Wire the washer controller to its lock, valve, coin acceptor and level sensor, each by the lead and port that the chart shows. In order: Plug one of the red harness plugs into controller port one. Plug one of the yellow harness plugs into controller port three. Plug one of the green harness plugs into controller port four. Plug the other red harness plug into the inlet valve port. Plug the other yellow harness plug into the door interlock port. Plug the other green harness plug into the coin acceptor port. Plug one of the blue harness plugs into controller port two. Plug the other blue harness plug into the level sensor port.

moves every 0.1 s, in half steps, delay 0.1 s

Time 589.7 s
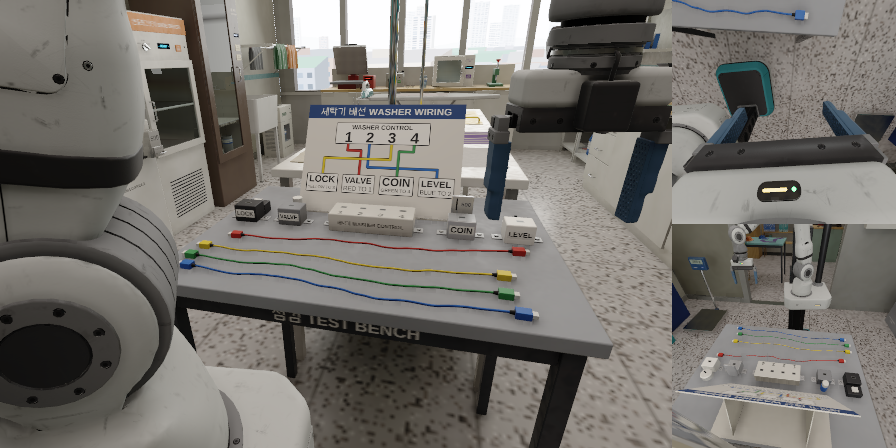C523 R555534333500600500599500488110e477433306

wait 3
R500498500e496506499
Re493512498
Re493516498
Re491518498
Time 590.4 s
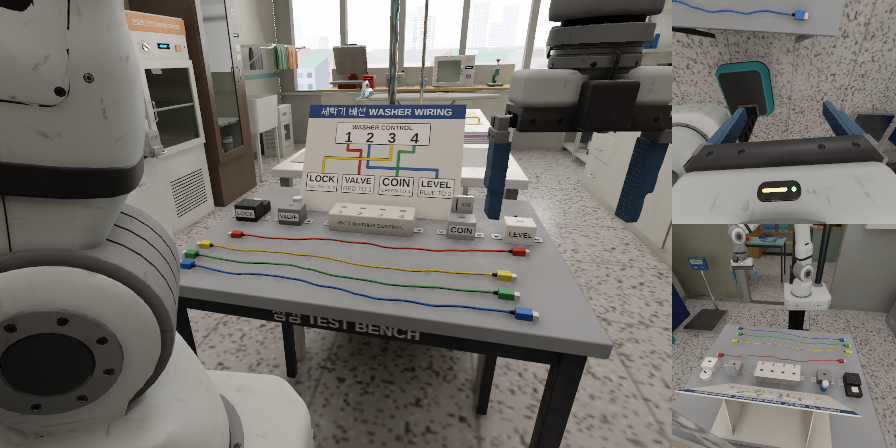C523 R555534333500600500599500488110e476434306

Re491520496
Re491522496
Re489526497
Re489530497
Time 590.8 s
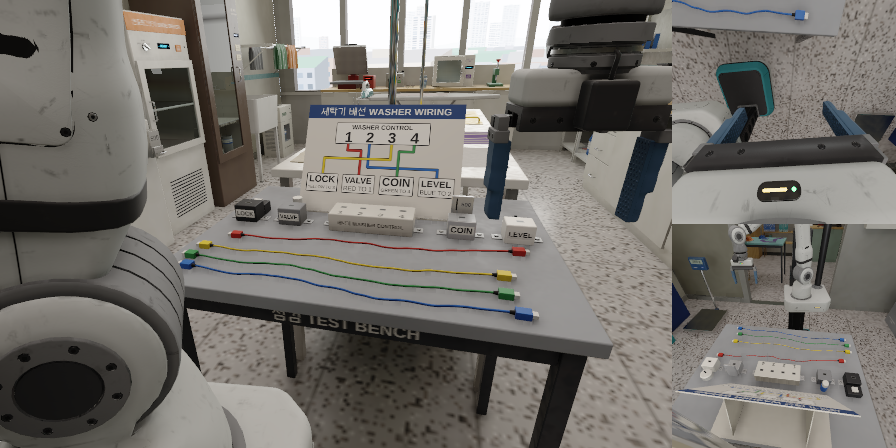C523 R555534333500600500599500488110e475438305

Re489532497
Re489534497
Re489538497
Re489540497
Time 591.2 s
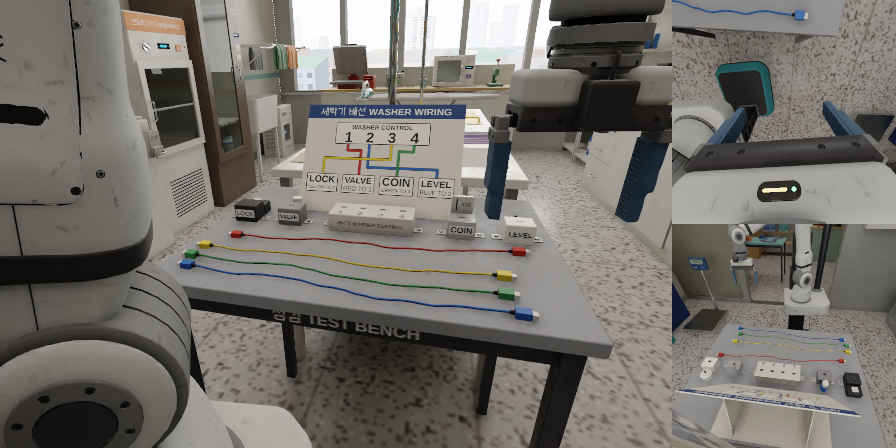C523 R555534333500600500599500488110e472445304

Re489540497
Re491540496
Re491540498
Re493540498
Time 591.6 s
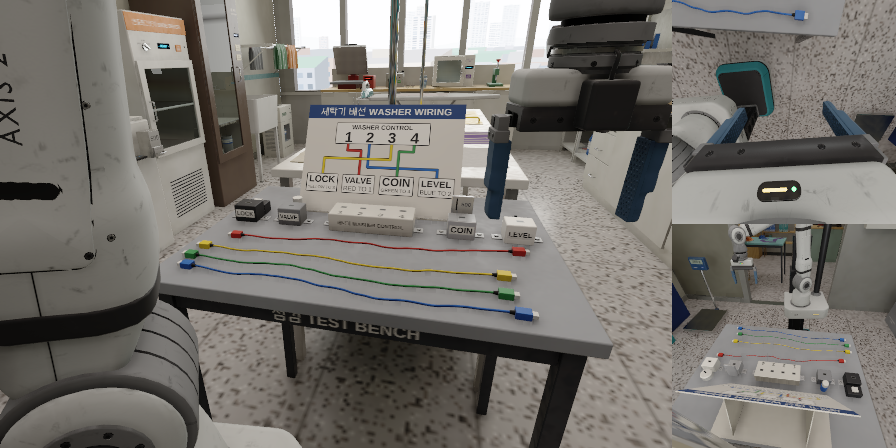C523 R555534333500600500599500488110e469455303

Re493540498
Re495540497
Re496540499
Re498540499
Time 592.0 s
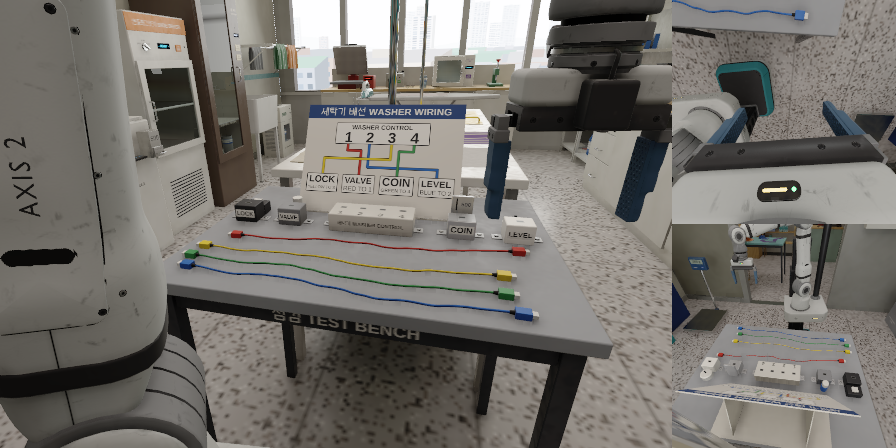C523 R555534333500600500599500488110e468462303

Re498540499
R502500501e498540501
Re500540500
R500500500e500540500
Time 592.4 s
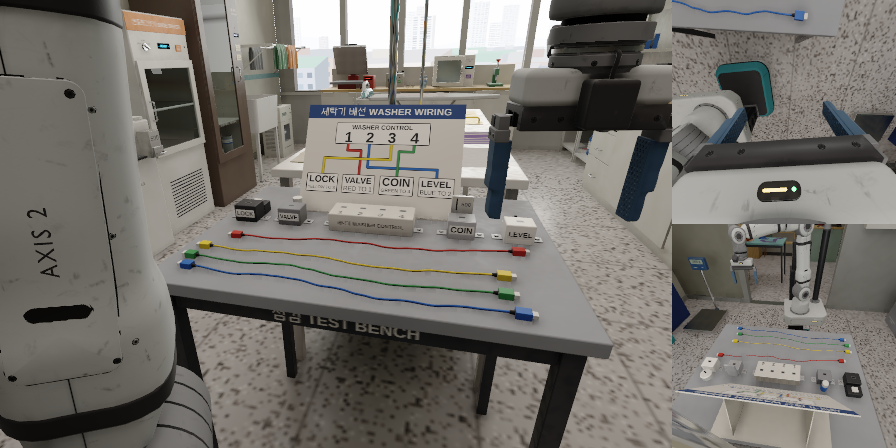C523 R555534333500600500599500488110e467470303

Re500540500
R500500500e500540500
Re502540501
Re502542501
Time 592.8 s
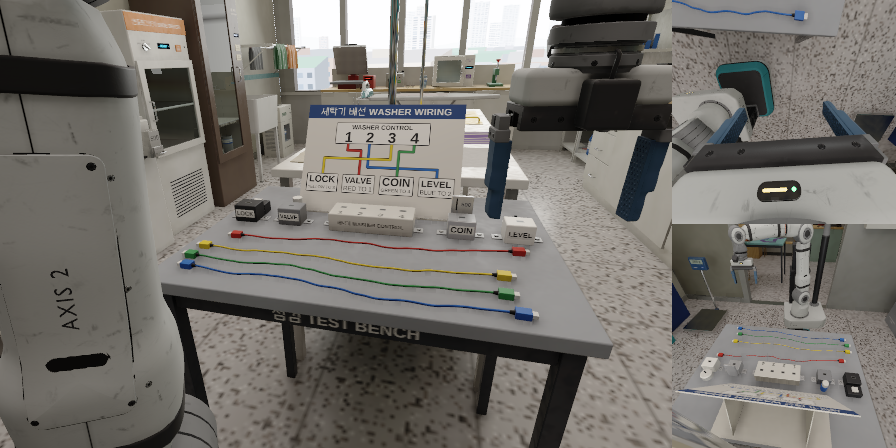C523 R555534333500600500599500488110e467479303

Re504542501
Re504542501
Re505538503
R500502500e505532503
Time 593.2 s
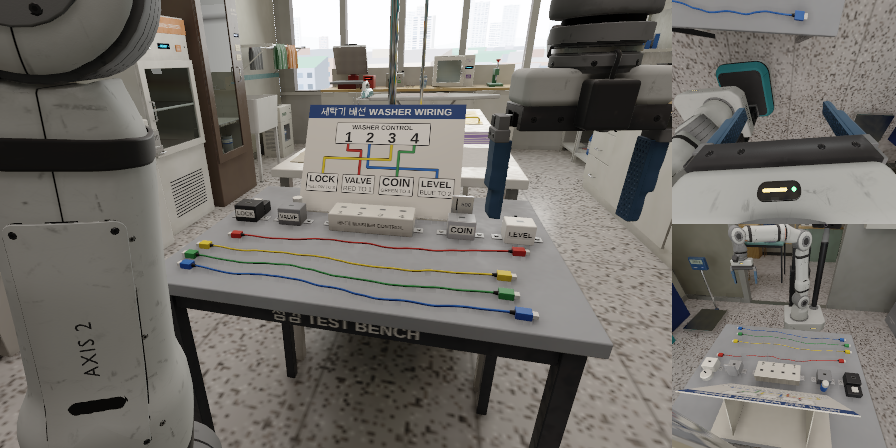C523 R555534333500600500599500488110e468488303

Re504524501
Re504520501
hold
Re502514501
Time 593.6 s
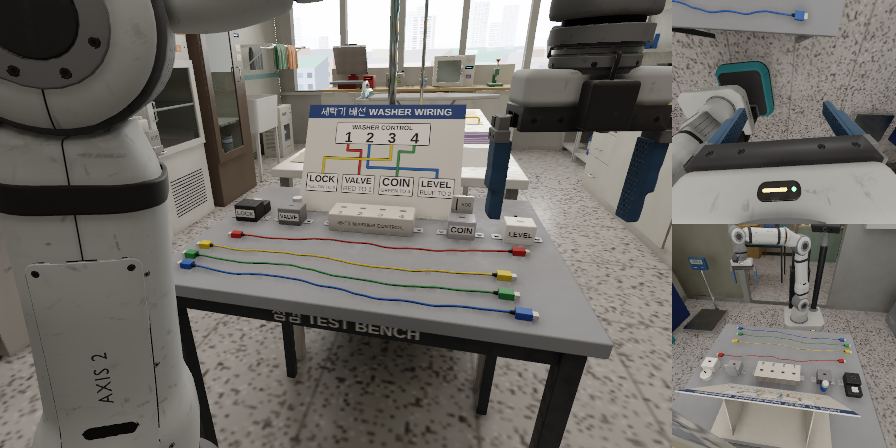C523 R555534333500600500599500488110e469494303

hold
hold
hold
hold
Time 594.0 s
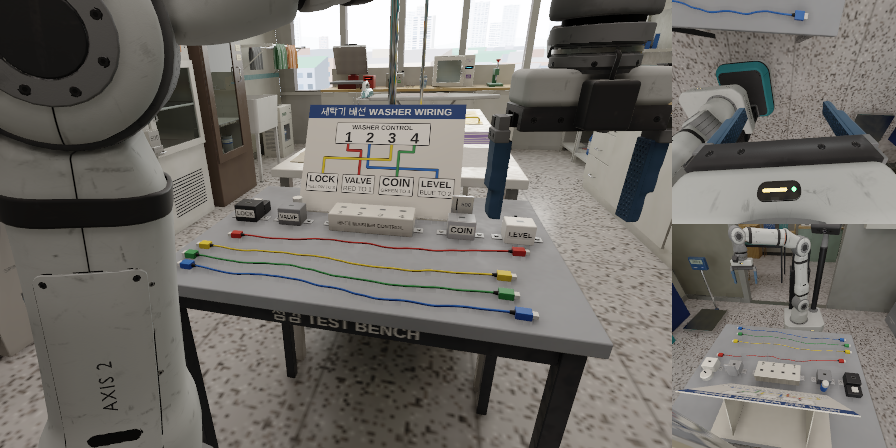C523 R555534333500600500599500488110e469495303

R508506521497492497460
R515510541492482494460
R523514564488474493460
R528516573487470491460
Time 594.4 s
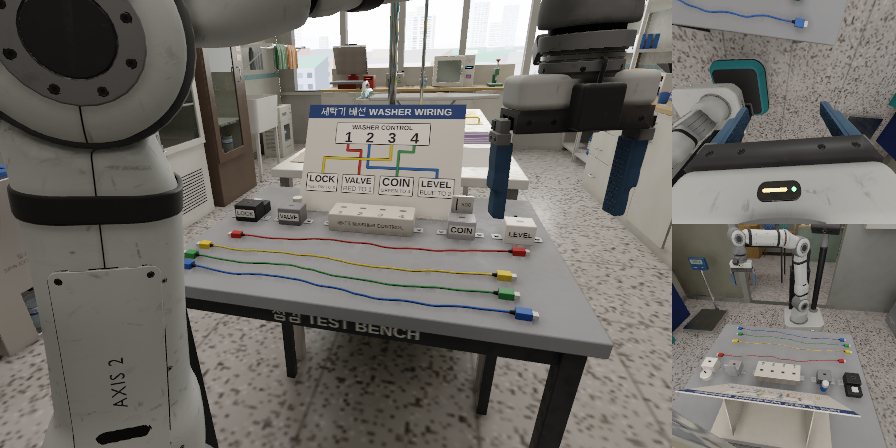C523 R557536339503600496600497496098e471495304

R530516581487466491460
R530516581487466489460
R533516582485466490461
R531516583485466490500
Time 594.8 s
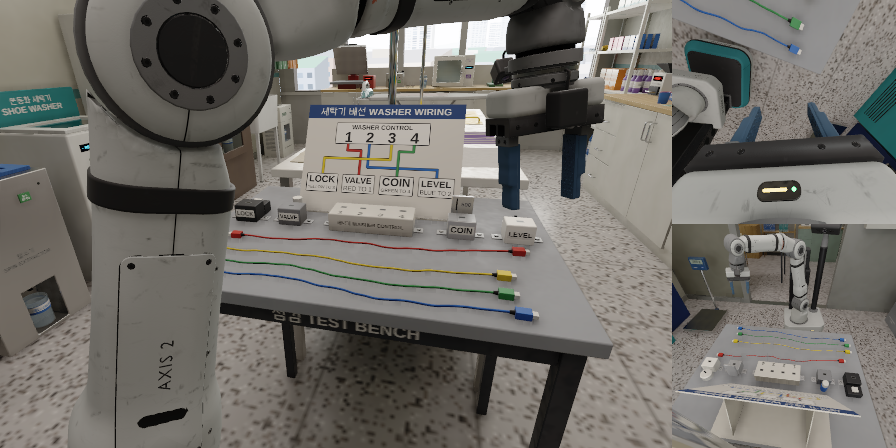C523 R563539356513598487597490521062e478497312

R531518583487466489500
R530516581487468489500
R532516580487468489500
R533516582487466489500
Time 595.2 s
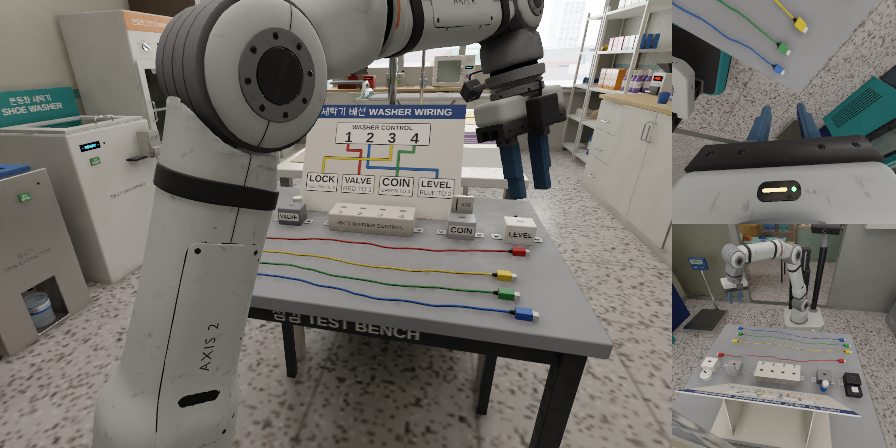C523 R569542374524595481588487546036e486501322

R531516583487466489500
R531516585487466489500
R531516585487466489500
R531516583487466489500
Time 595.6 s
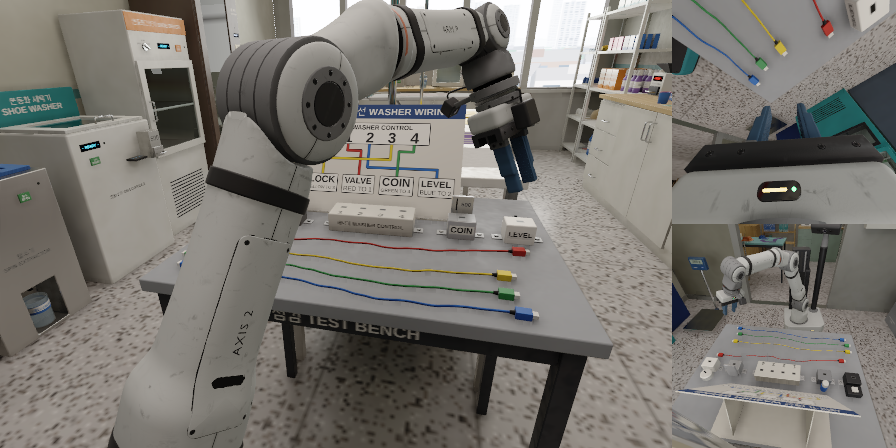C523 R576546392536591479572487568036e492506335

R533516582485466490500
R533520582485466490500
R530530581487466489500
R526542574487466489500
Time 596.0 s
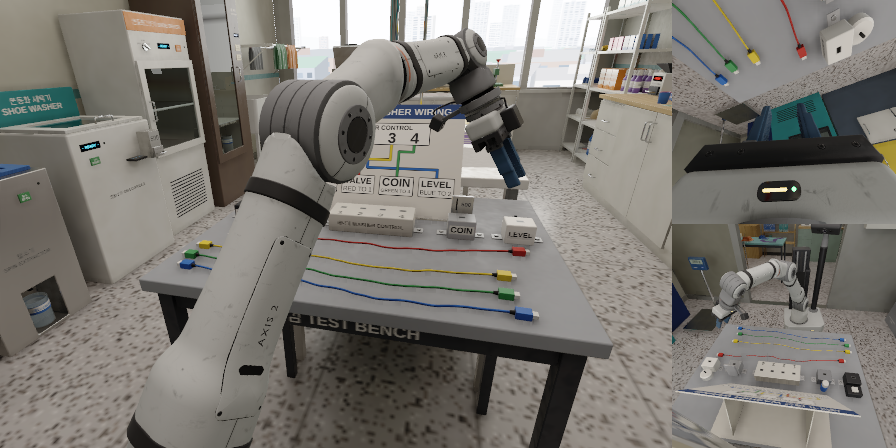C523 R582550410548585480552490585036e498515348

R522558560487466489500
R518572545487468489500
R511578526487468489500
R507582512487470491500
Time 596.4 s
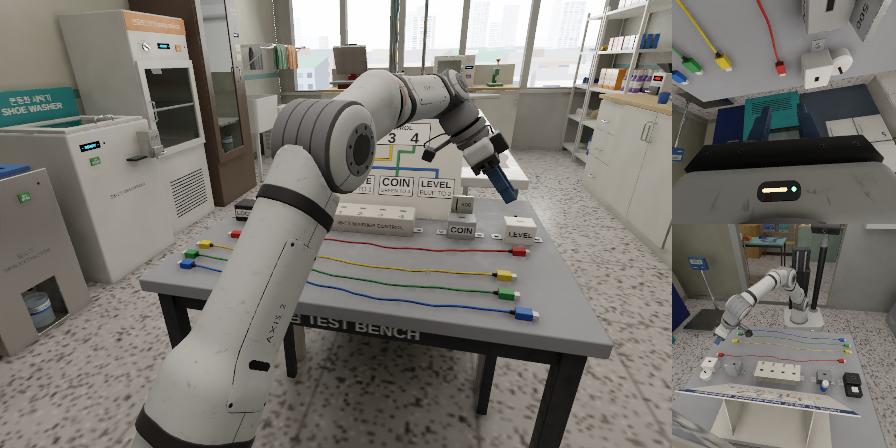C523 R586563422559579484530497595036e499520355

R501572504495480495500
R501556502
R500530500500500500500
R499512498
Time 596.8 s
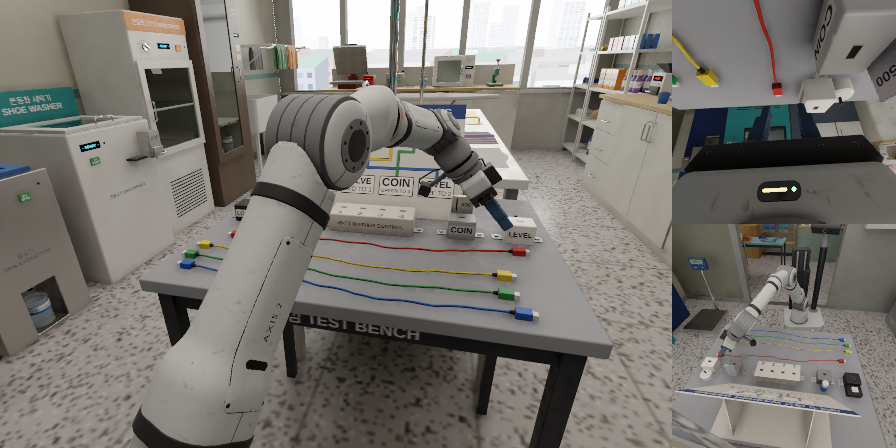C523 R587577423563577488518500598036e497519354

hold
hold
R514508492
R528518482
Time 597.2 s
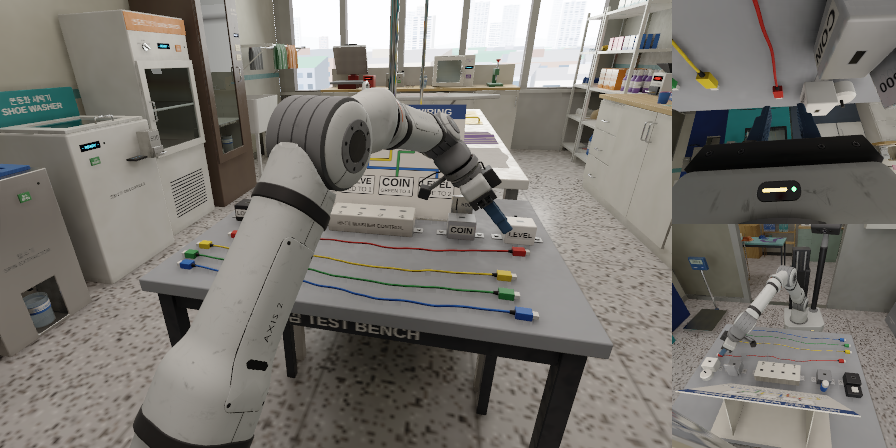C523 R587577423563577488519500598036e498519354

R534536479
R528546480502502499500
R516544490
R505536497
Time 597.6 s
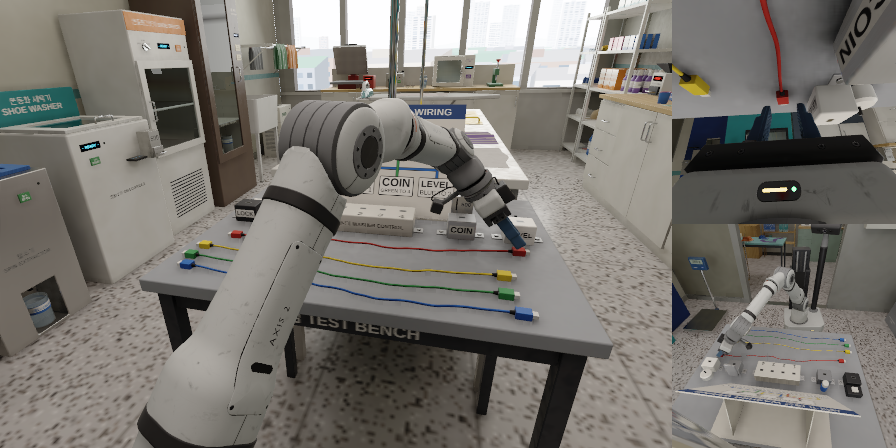C523 R593586419563577488520500598036e501521354

R500526500
R500518500
hold
hold
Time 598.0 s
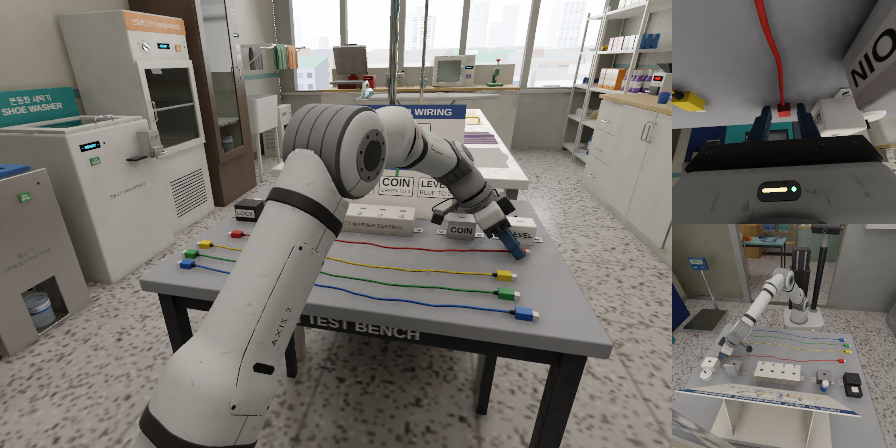C523 R594590419563577488519499598036e502522355

R500504500500500500464
hold
hold
hold
R501504502500500500500
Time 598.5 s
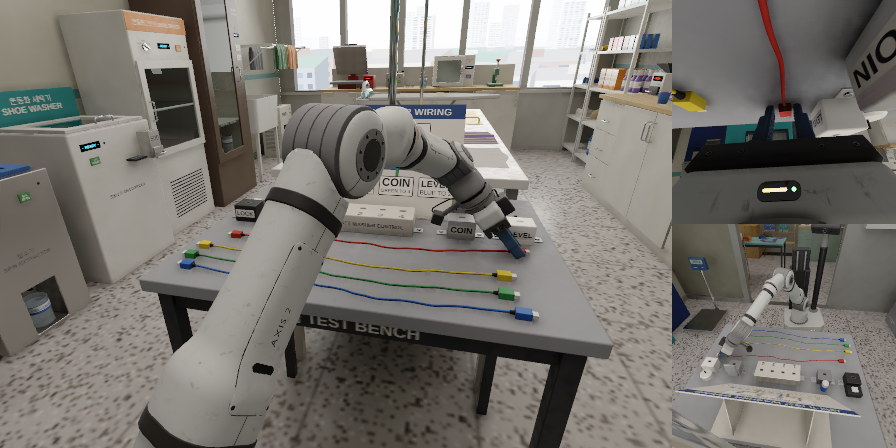C523 R594590419563576488519500598018e502522355

hold
hold
hold
R497486503503502503500
R491468506507506504500
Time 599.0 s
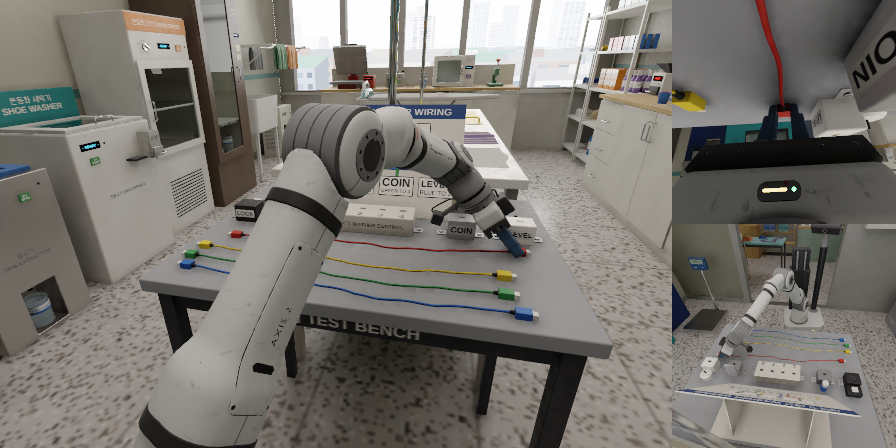C523 R594590419564576488519500598017e502522355

R482448509515514508500
R471442514523520515500
R463442518527522517500
R458444520527522517500
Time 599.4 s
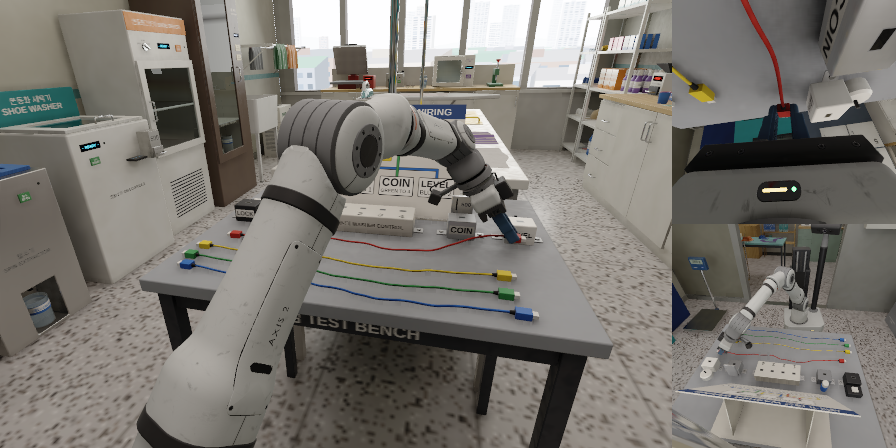C523 R590581421557581490529491595017e500520353

R456446522527524516500
R455448525527524516500
R451452526527522517500
R447456527527522517500
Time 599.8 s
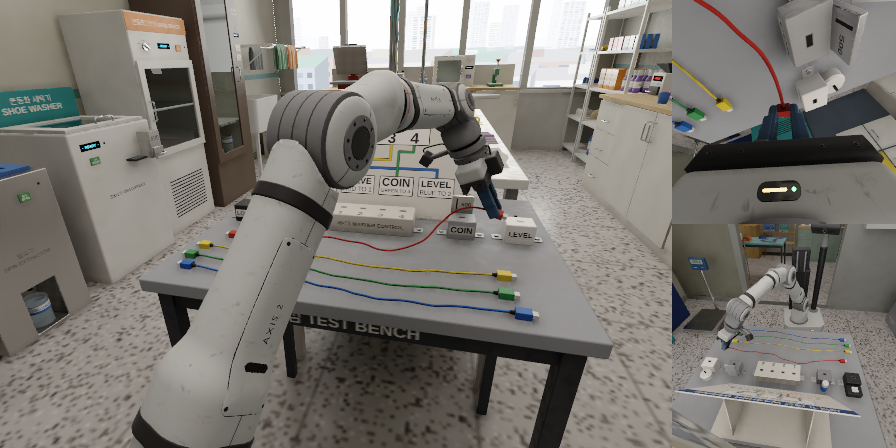C523 R580570425546589499546478586017e498517351

R444464530527524517500
R440470533527524517500
R437476534527522517500
R435482534527522516500
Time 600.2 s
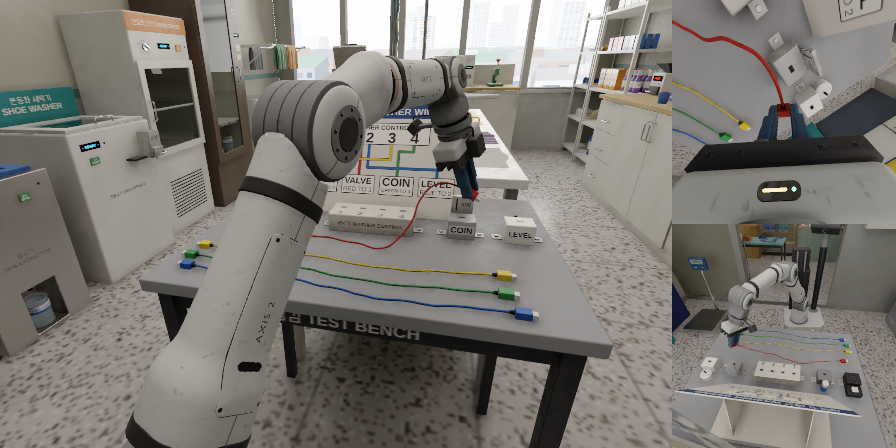C523 R567561432533594512565468569017e494514349

R435488534527522516500
R435494534527524517500
R435498534527524517500
R433498537527522517500
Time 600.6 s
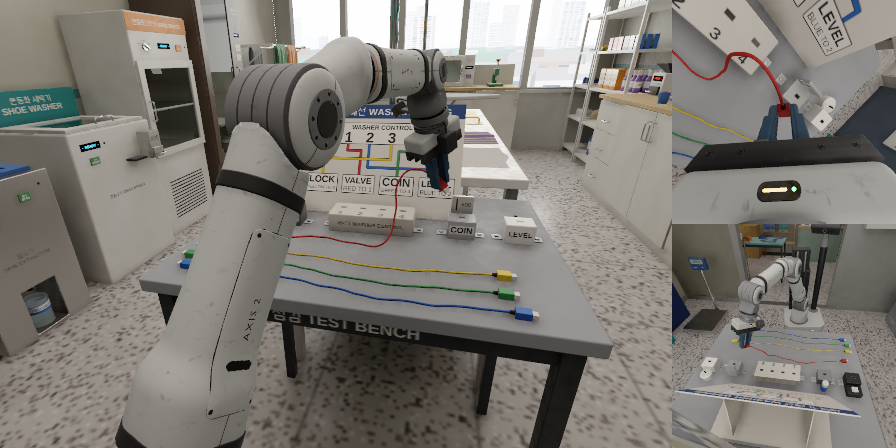C523 R554559438526594524578465552017e489511346

R435498536527522517500
R435498536527522517500
R435498534527522516500
R435496534527522516500
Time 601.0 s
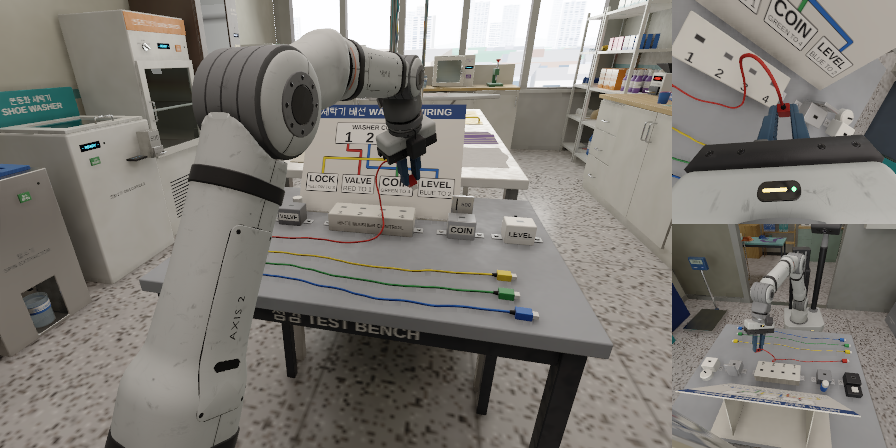C523 R540559446519590538590468531017e483507342

R435496534527524517500
R435496536527524517500
R437496536527522516500
R437498534527522516500
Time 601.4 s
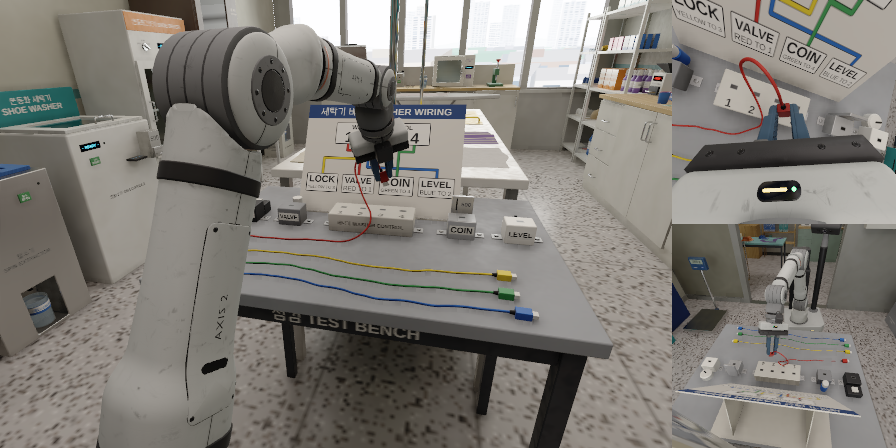C523 R526558453517583553597475508017e477504338

R437504534527522517500
R438510533527522517500
R446522531527522516500
R453532525526522514500
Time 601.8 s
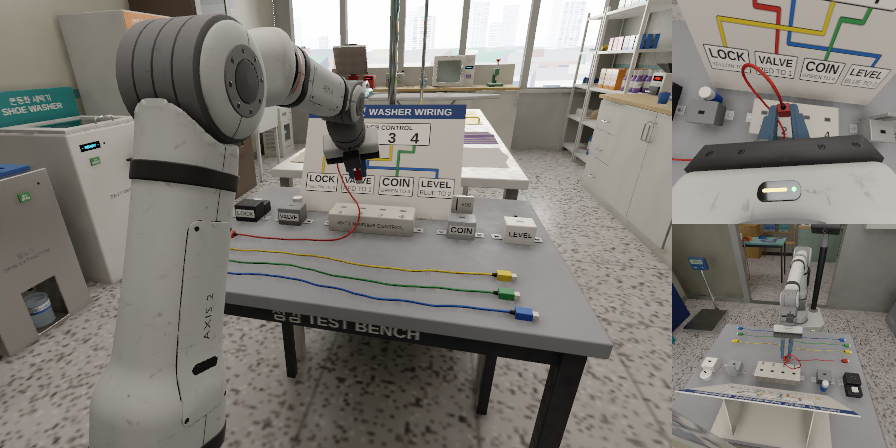C523 R512559460517574566599488488017e472502335

R469540517520516511500
R486538508512510507500
R499524502
R500508500502502501500
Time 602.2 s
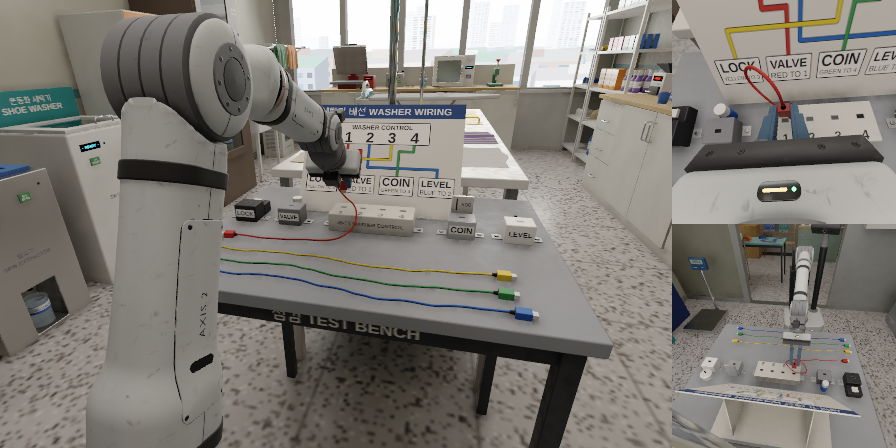C523 R505567464519565573597499475017e470502335

hold
hold
R500512500
R501524502
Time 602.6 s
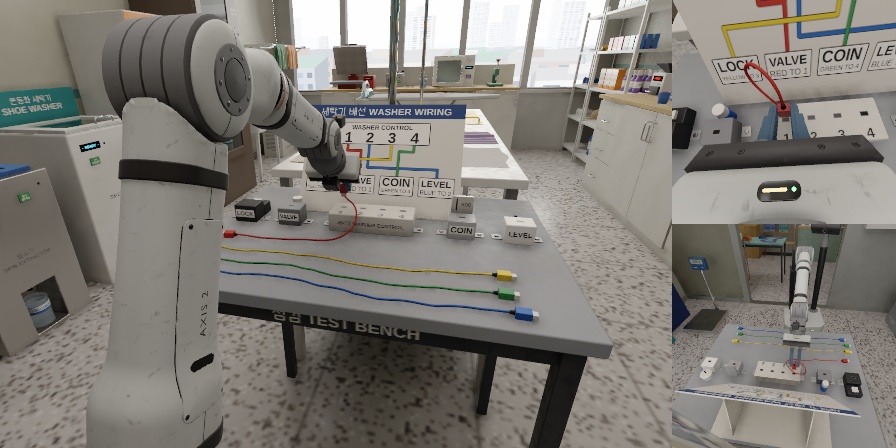C523 R505568464520564574597500474017e470502335

R501528504
R501522502
R500518500
R500514500
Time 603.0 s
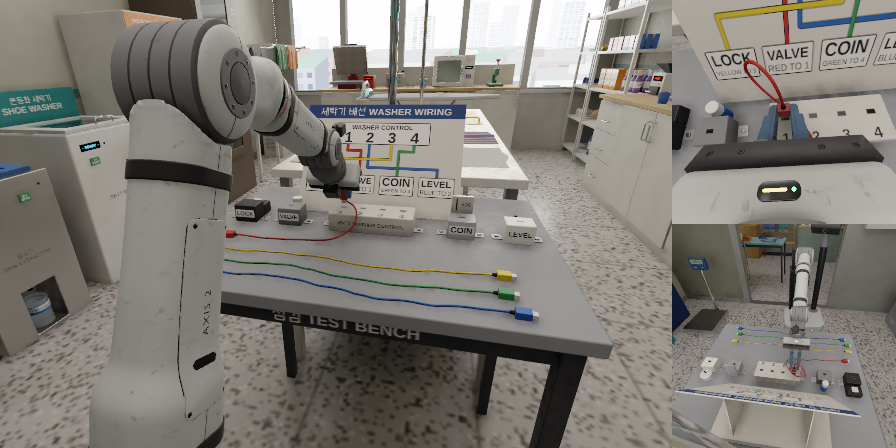C523 R505573465520564574597500474017e471502337

R500512500
R500510500
R500512500
R500516500
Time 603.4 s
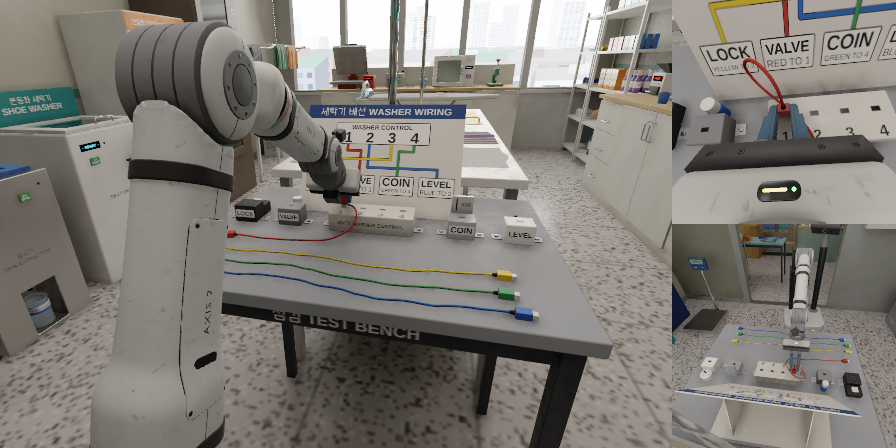C523 R505575465520564574597500474017e471503338

R500518500
R500520500
R500522500
R500524500
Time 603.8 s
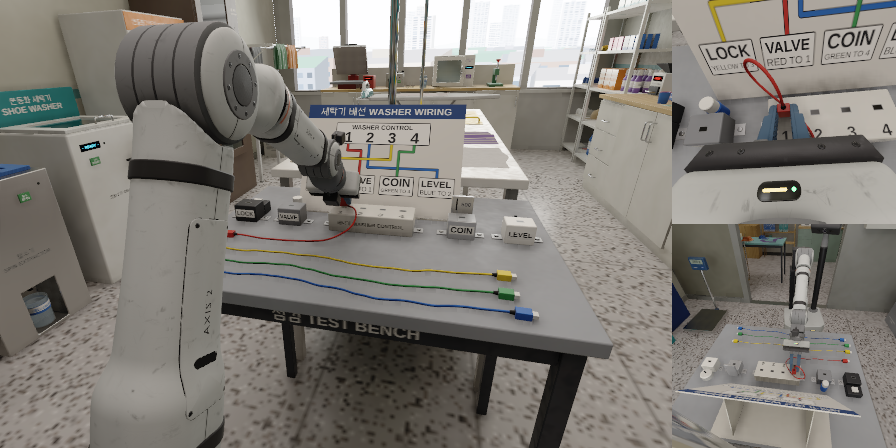C523 R505576465520563575597500474017e471503338

hold
hold
hold
hold
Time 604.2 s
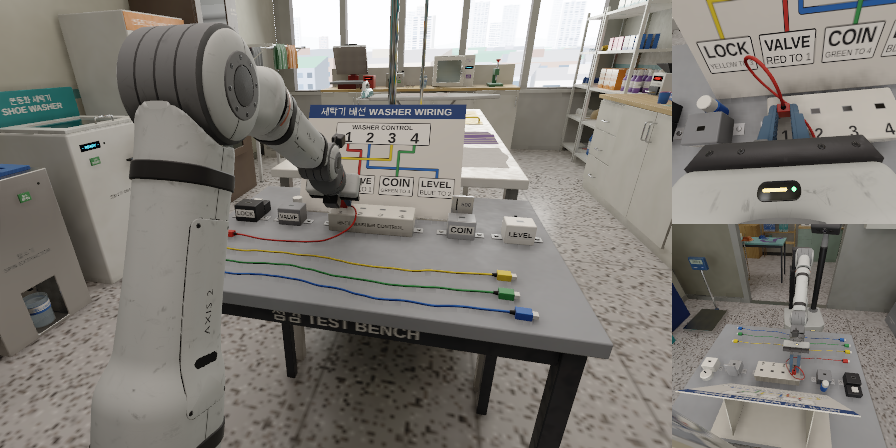C523 R505577465520563575597500474017e471503339

R500506500
R500498500
hold
R500496500
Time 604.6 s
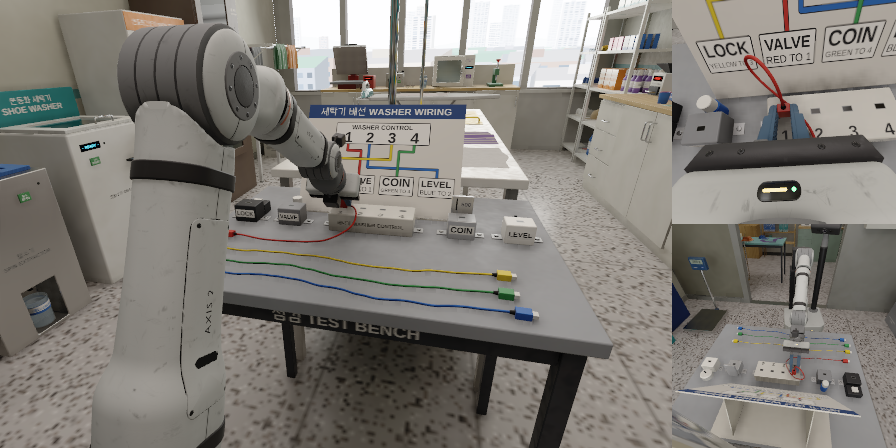C523 R505577465520564574597500474017e471503339

hold
hold
R500498500
R500500500500498500519
hold
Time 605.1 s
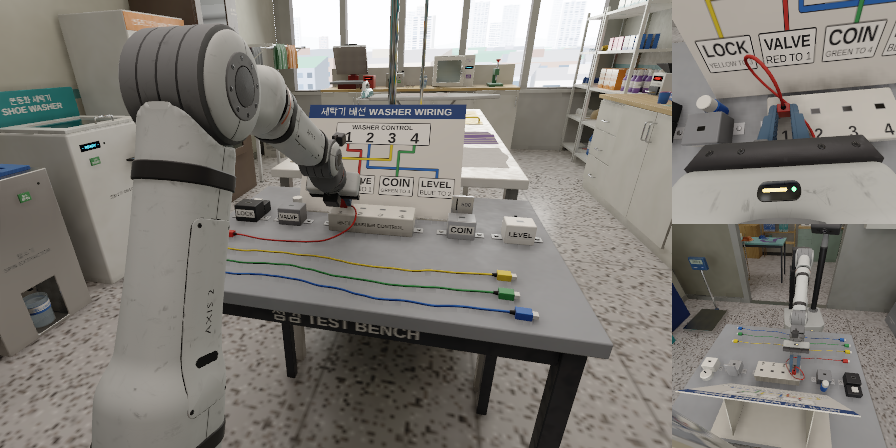C523 R505577465520565574597500474017e471503339

hold
hold
hold
hold
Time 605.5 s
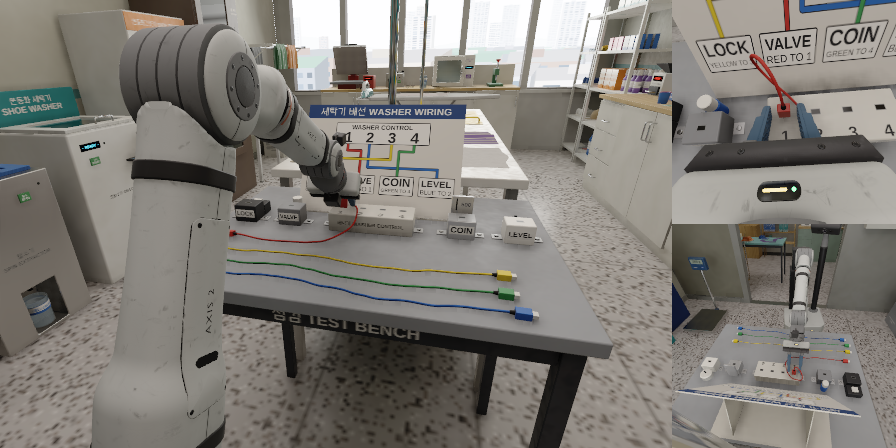C523 R505577465519565574597500475036e471503339

hold
hold
hold
hold
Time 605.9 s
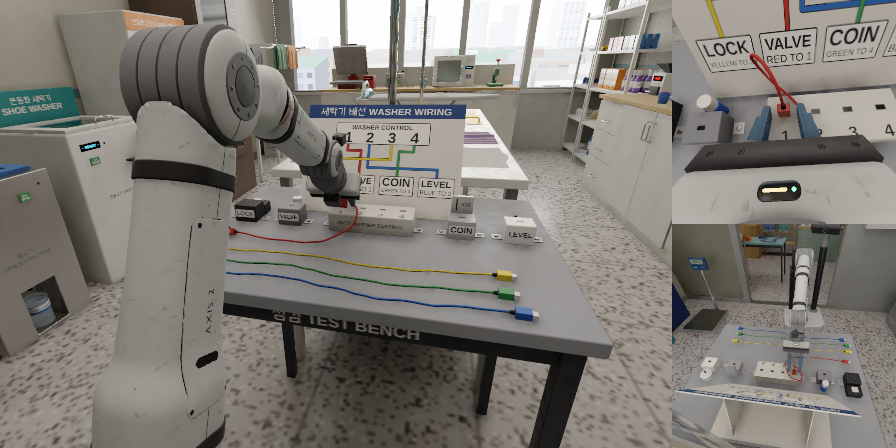C523 R505577465519565574597500475036e471503339

hold
hold
hold
hold
R495484483
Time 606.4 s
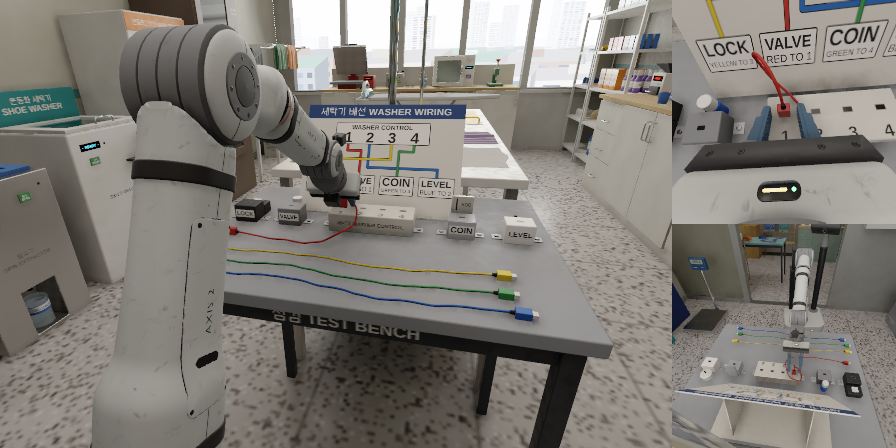C523 R505577465519565574597500475036e471503339

R493466465
R493448452495496495500
R500442452485488492500
R505438457476482488500
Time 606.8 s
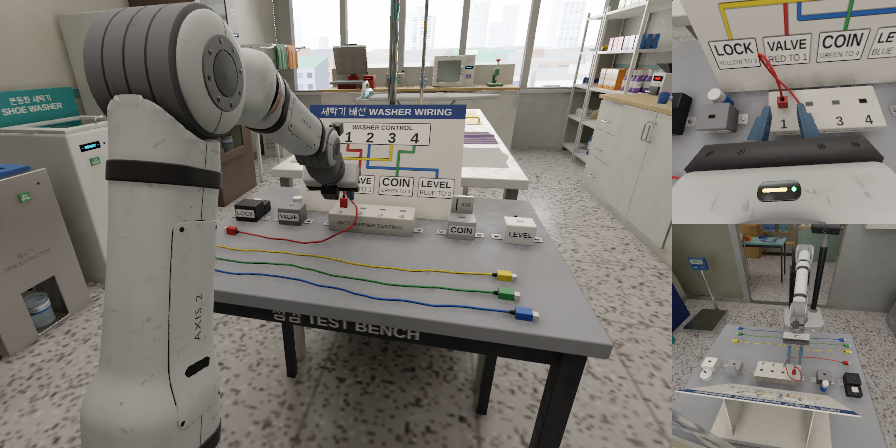C523 R504568456518567572598496479036e469499329

R513438463471480485500
R521444470471480483500
R531446469471478485500
R541454466471478485500
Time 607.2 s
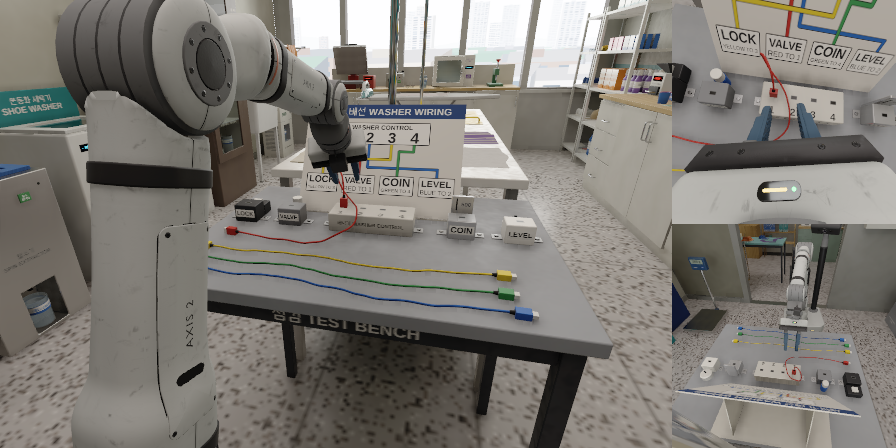C523 R508557450517577561598483494036e469499326

R548464462471478483500
R553474457471480483500
R554482454471480485500
R557492451471478485500
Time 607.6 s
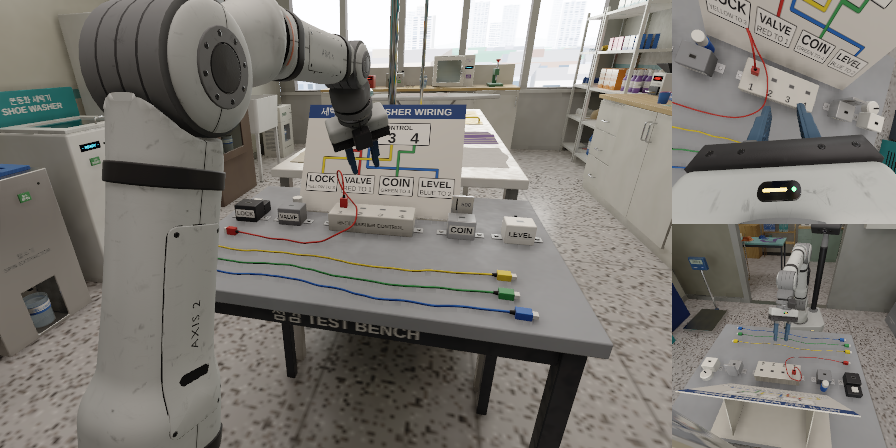C523 R518550441519587546595472514036e471499328

R559498451471478483500
R559500451471480483500
R559500451471480483500
R561502450471480483500
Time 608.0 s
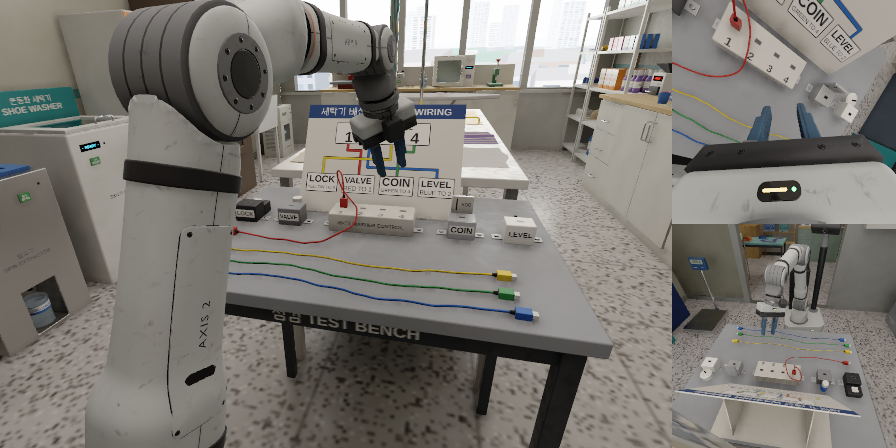C523 R531549431524592530587466536036e475500330

R559500451471478483500
R559500451471478483500
R562500452471480483500
R562500452471480483500
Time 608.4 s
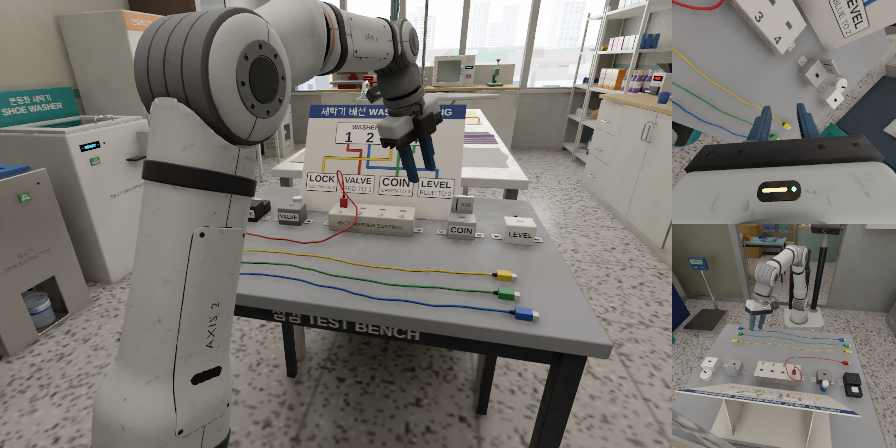C523 R544549421532594515575465556036e478502332

R562500452471478485500
R561498450473478483500
R561500450473480483500
R560502453471480483500
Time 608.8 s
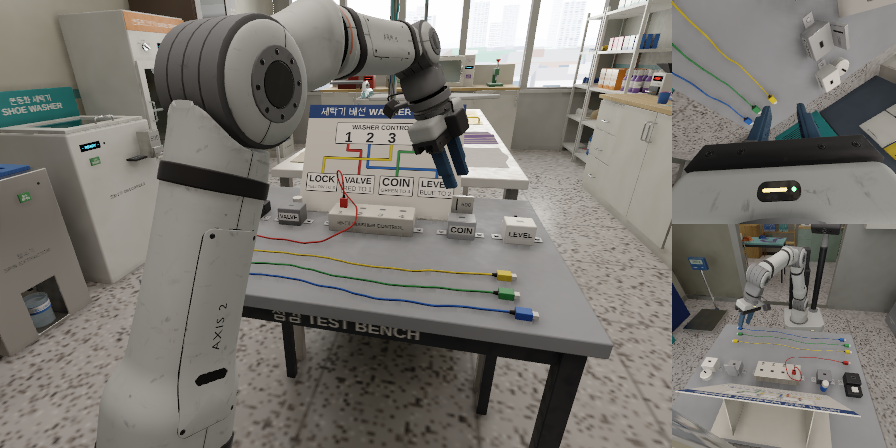C523 R558549410542591502560471574036e481502332

R560508455471480483500
R556520456471478483500
R551532457471478483500
R541546468471478483500
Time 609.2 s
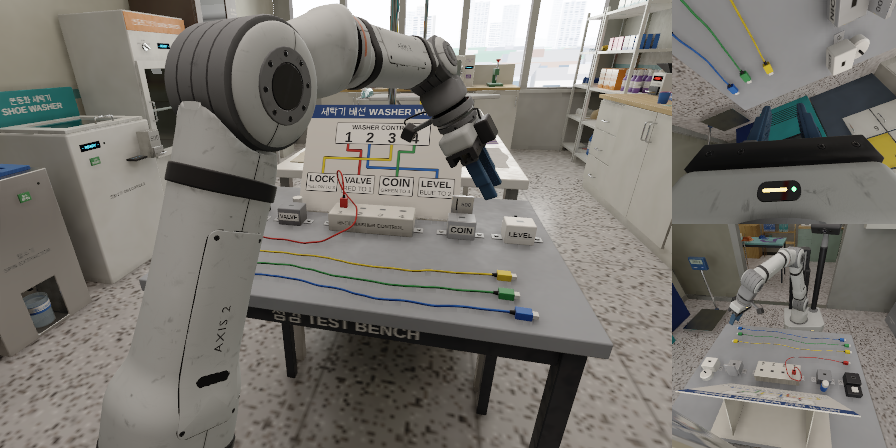C523 R571552401554584490545482588036e484503332

R531556477471480483500
R521562484473480483500
R512566491475480484500
R503562497483486490500
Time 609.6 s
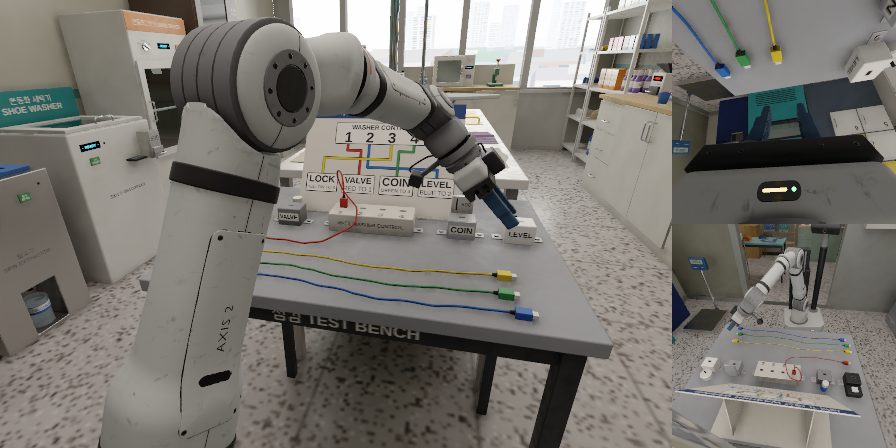C523 R577564397566573483529496596036e484503333

R500556500
R500534500
hold
hold
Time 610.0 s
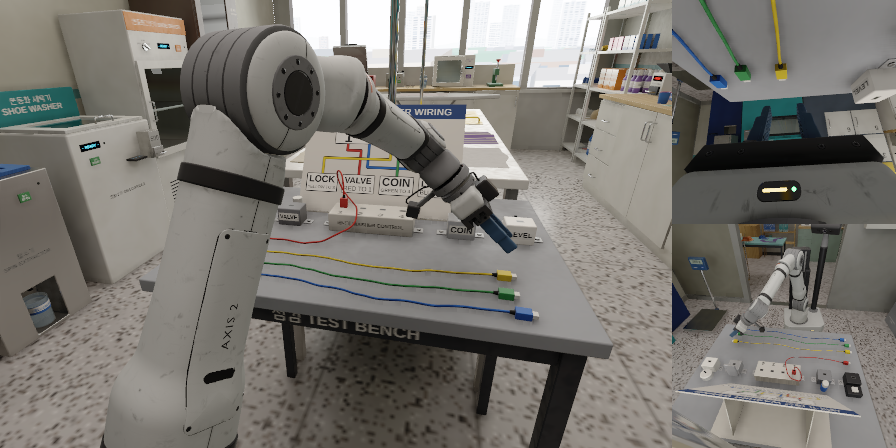C523 R577574397569570482525500597036e485504335

hold
R498518501
R498536501500502500500
R500554500
R500558500500502500500
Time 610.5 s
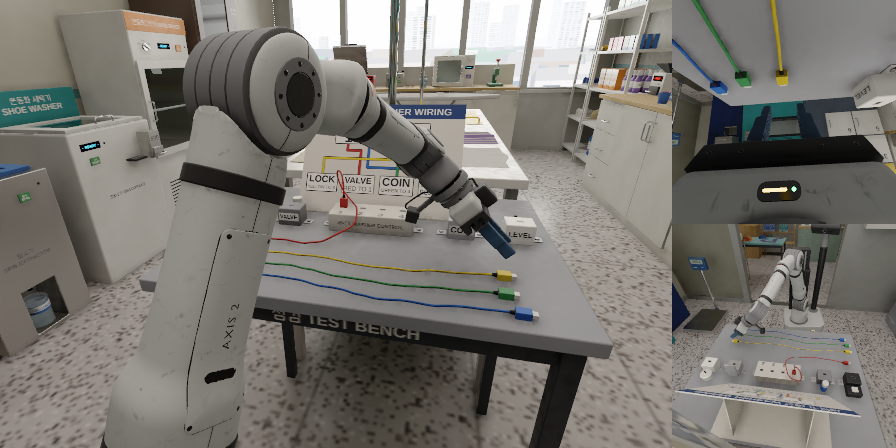C523 R577577397569570482525500597036e486505336

R499552498
R500536500
R499524498
R500516500
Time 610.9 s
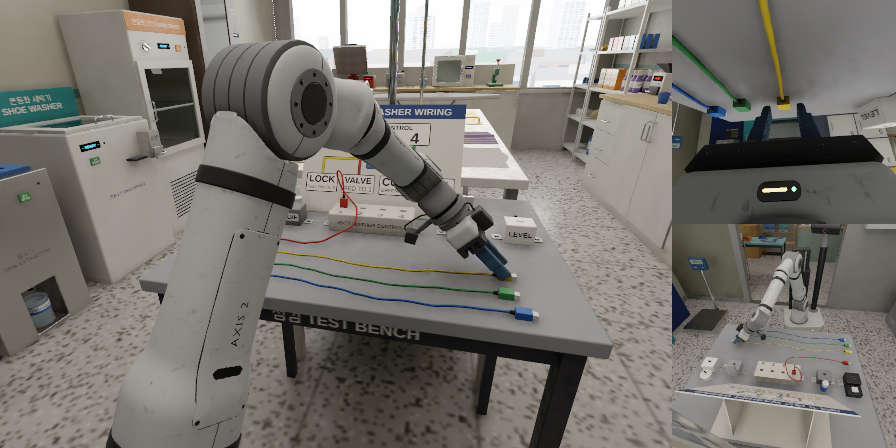C523 R577588397568570481526500596036e488507339

hold
R500502500
R500502500501500502464
hold
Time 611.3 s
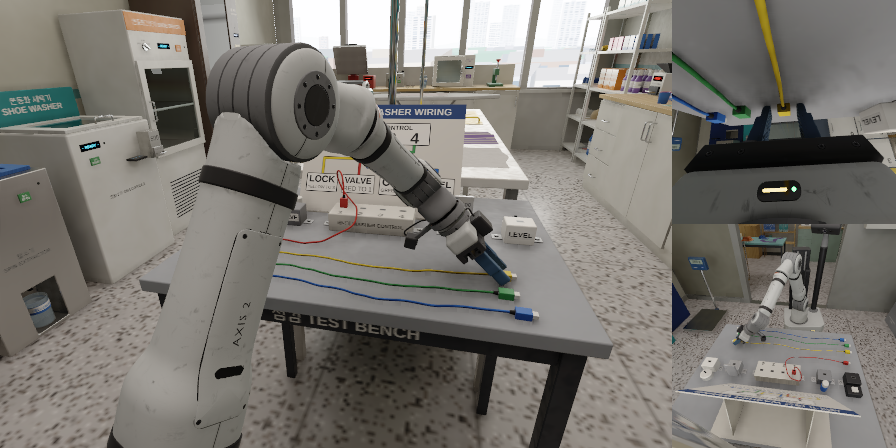C523 R577590397569570481526500596036e488507340

hold
hold
R500502500
hold
